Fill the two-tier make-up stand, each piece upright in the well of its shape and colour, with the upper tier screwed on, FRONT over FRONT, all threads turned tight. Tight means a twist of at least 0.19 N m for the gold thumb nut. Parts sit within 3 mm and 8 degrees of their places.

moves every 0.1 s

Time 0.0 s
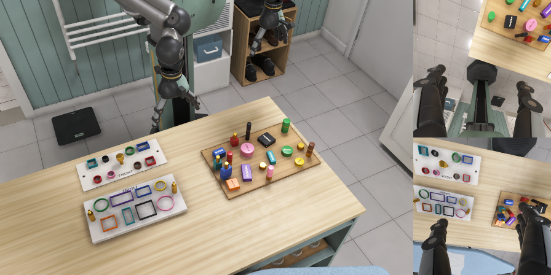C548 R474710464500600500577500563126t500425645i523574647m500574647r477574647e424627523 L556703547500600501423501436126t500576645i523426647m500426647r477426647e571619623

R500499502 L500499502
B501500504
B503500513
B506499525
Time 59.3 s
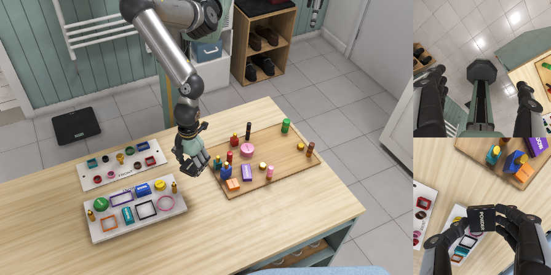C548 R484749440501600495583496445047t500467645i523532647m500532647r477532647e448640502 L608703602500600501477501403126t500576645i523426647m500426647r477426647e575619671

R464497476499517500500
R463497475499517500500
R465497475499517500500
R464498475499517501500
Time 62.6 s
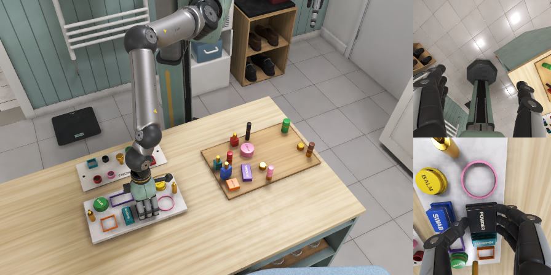C548 R449769415497600493539495408047t500467645i523532647m500532647r477532647e450661489 L608703602500600501477501403126t500576645i523426647m500426647r477426647e575619671

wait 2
Rt500507499i500495499m500495499r500495499
Rt500501500i500499500m500499500r500499500
Rt500499500i500501500m500501500r500501500
hold
Rt500499500i500501500m500501500r500501500
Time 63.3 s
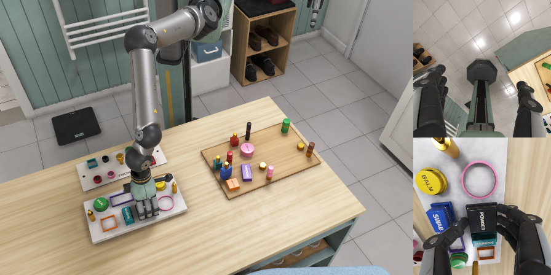C548 R449769415497600493539495408050t500466645i523534647m500534647r477534647e450661489 L608703602500600501477501403126t500576645i523426647m500426647r477426647e575619671

Rt500499500i500501500m500501500r500501500
Rt500496500i500504500m500504500r500504500
R499499501t500495500i500505500m500505500r500505500
Ri500503500m500504500r500504500
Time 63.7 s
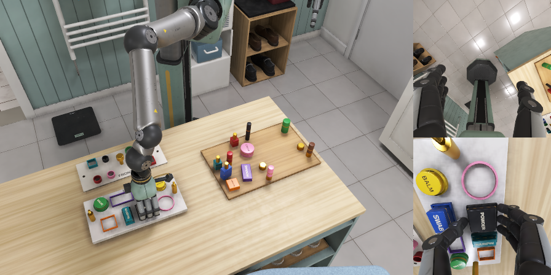C548 R449770415497600493539495408055t500463645i523537647m500537647r477536647e450661489 L609703602500600501477501403126t500576645i523426647m500426647r477426647e575619671

Rm500502500r500502500
R500494501
R500481502
R506472505500497500500
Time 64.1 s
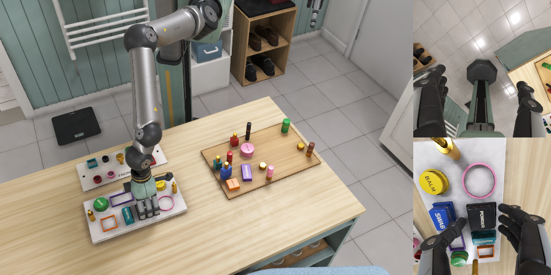C548 R449766415497600493539495408060t500461645i523538647m500538647r477538647e450659490 L608703602500600501477501403126t500576645i523426647m500426647r477426647e575619671

R521472512500491500500
R535477519501486500500
R541484521501484500500
R543489521501482500500
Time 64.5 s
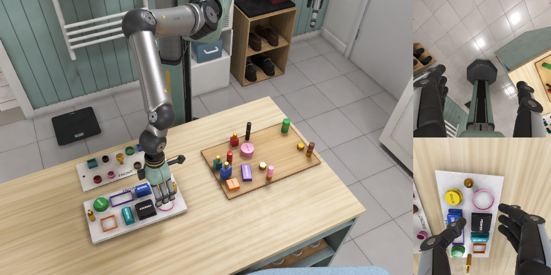C548 R463757422498600493555495417060t500461645i523538647m500538647r477538647e450650494 L609703602500600501477501403126t500576645i523426647m500426647r477426647e575619671

R543490521501482500500
R543490521502482499500
R543490522502482499500
R543489523501482500500
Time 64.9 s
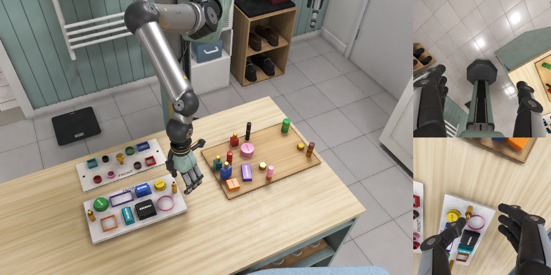C548 R482753431500600495576497435060t500461645i523538647m500538647r477538647e452645496 L608703602500600501477501403126t500576645i523426647m500426647r477426647e575619671

R543489522501482500500
R544490522502483500500
R543490521502483500500
R543490521501482500500e517494494
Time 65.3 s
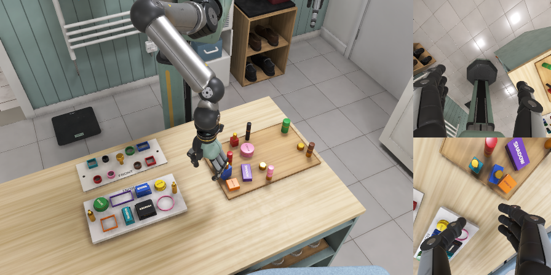C548 R502749440500600497591498458060t500461645i523538647m500538647r477538647e457642495 L609703602500600501477501403126t500576645i523426647m500426647r477426647e575619671

R543490522501482500500
R543492522501482500500
R543496522501483500500
R541505520501483500500
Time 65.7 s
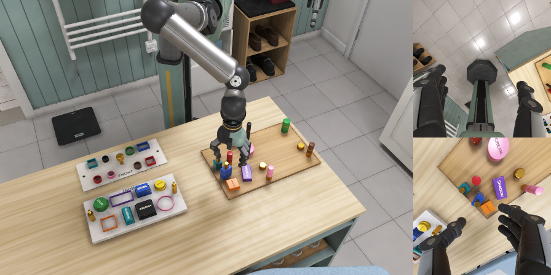C548 R521746449500600498599499484060t500461645i523538647m500538647r477538647e465641491 L609703602500600501477501403126t500576645i523426647m500426647r477426647e575619671

R538519518501484501500
R531531515501487501500
R518538510500493500500
R509537506500496499500e512523487
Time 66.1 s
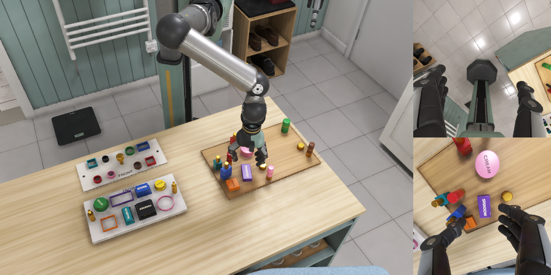C548 R535759456499600499600501503060t500461645i523538647m500538647r477538647e475650483 L609703602500600501477501403126t500576645i523426647m500426647r477426647e575619671

R502528503
R500516502
R499506502
R499500501
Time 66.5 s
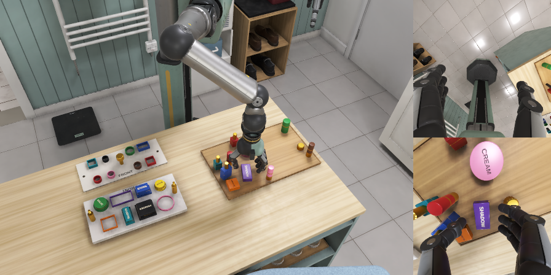C548 R536767456500600500600500505060t500461645i523538647m500538647r477538647e477655481 L608703602500600501477501403126t500576645i523426647m500426647r477426647e575619671

hold
hold
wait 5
R499500501t500502500i500497500m500498500r500497500
R499502501t500505500i500495500m500495500r500495500
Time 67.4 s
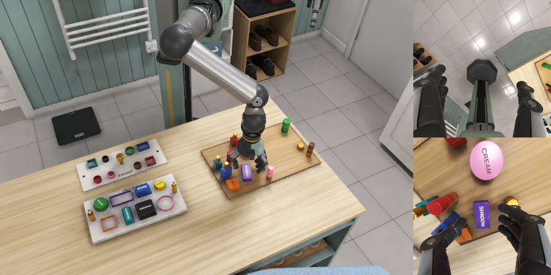C548 R536768456500600499600500505059t500461645i523538647m500538647r477538647e477655481 L608703602500600501477501403126t500576645i523426647m500426647r477426647e575619671

R499506502i500495500
R499510502t500505500i500495500m500495500r500495500
R499512501t500505500i500495500m500495500r500494500
R499510501t500501500i500499500m500499500r500499500
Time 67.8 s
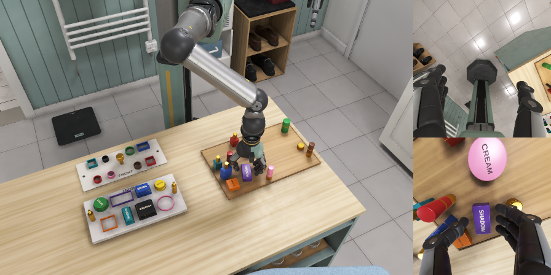C548 R536772456500600500600500505049t500466645i523532647m500533647r477532647e478658480 L608703602500600501477501403126t500576645i523426647m500426647r477426647e575619671

R499505501t500504499i500497499m500497499r500497499
Rt500501500i500498500m500498500
Rt500502500i500498500
Rt500506499i500496499m500497499r500496499
Rt500501500i500499500m500499500r500499500
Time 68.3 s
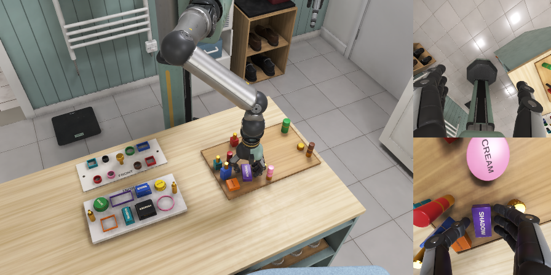C548 R536774456500600499600500505043t500469644i523529647m500530647r477529646e478659479 L608703602500600501477501403126t500576645i523426647m500426647r477426647e575619671

Rt500503500i500496500m500496500r500496500
Rt500503501i500496501m500496501r500496501
Ri500495500m500496500
Rt500504500i500495500m500495500r500496500
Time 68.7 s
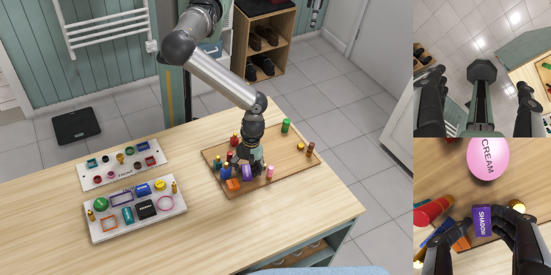C548 R536774456500600499600500505036t500472645i523525647m500526647r477525647e478659479 L608703602500600501477501403126t500576645i523426647m500426647r477426647e575619671

Rt500505500m500495500r500496500
Rt500503499m500498499r500498499
Rt500508498i500496499m500497499r500496499
Rt500512496i500494498m500495498r500494498
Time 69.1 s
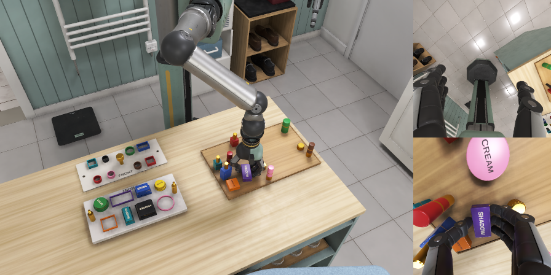C548 R536774456500600499600500505031t500474645i523523647m500523646r477523646e478659479 L608703602500600501477501403126t500576645i523426647m500426647r477426647e575619671

Rt500512496
Rt500513496i500493498m500494498r500493498
hold
R499496502t500512497m500494499
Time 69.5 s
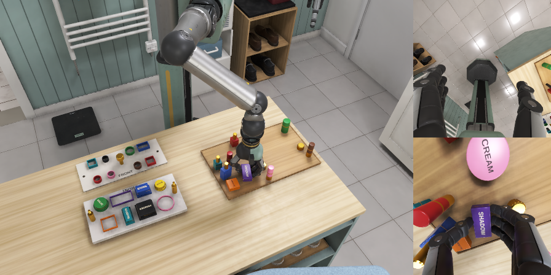C548 R536773456500600499600500505029t500476644i523522647m500523646r477523646e478659479 L608703602500600501477501403126t500576645i523426647m500426647r477426647e575619671

R499485501
R498472501
R492460500500502500500
R485454498500505500500
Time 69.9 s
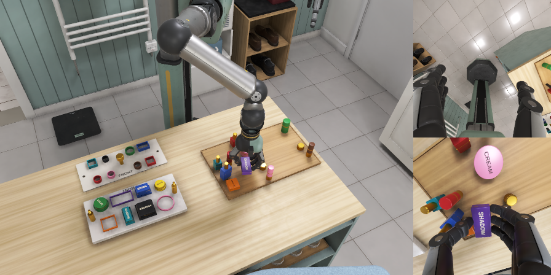C548 R534760456500600499600500502029t500476645i523522647m500523646r477523646e475651483 L609703602500600501477501403126t500576645i523426647m500426647r477426647e575619671

R474459494500509499500
R463468491500512499500
R454481489500514499500
R451492488500516499500e476488517
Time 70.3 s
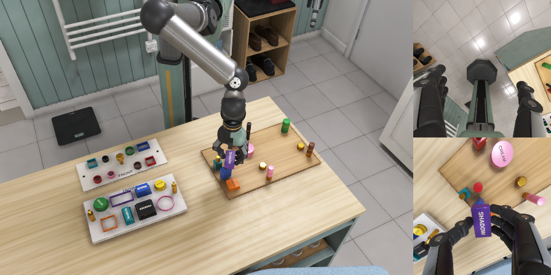C548 R517749451502600499599498483029t500476645i523522647m500523646r477523646e464641492 L608703602500600501477501403126t500576645i523426647m500426647r477426647e575619671

R449499487499517500500
R450503487499516500500
R450504488499516499500
R450504488499516499500
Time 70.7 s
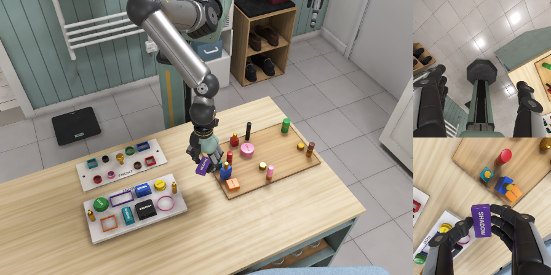C548 R495750445502600497591497459029t500476645i523522647m500523646r477523646e454639498 L609703602500600501477501403126t500576645i523426647m500426647r477426647e575619671

R449504488499516500500
R450504488499516500500
R450504488498517500500
R450504488498517500500
